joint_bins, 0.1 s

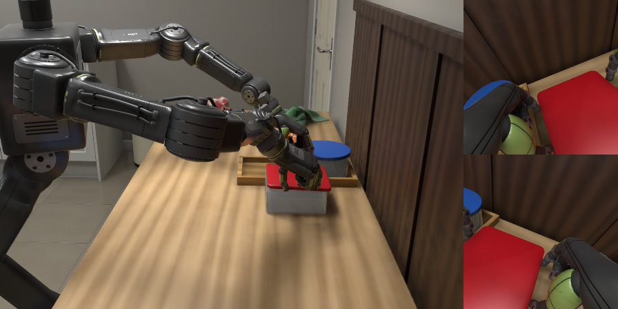R joints 80 41 -99 95 38 -54 102, 591 -149 86, 15 31 -94, 94 -33 3, 37, tips 9 12 124, 13 84 125, 6 43 74, -10 40 66, -22 39 60. L joints 91 14 -119 64 92 -23 47, 634 -3 89, -7 -32 -94, -96 27 -2, 36, tips 10 -13 124, 13 -83 124, 6 -44 74, -10 -40 66, -21 -39 60. Torso joints 430. Base. Camera 159 -1147 591, 23 90 -37, 97 -25 0

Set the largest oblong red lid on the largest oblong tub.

127 128 128 127 128 128 128 91 130 128 128 129 128 128 128 128 128 128 128 128 128 128 128 127 128 129 126 129 128 126 97 129 128 128 129 129 129 128 128 128 128 128 128 128 128 128 128 128 128 128
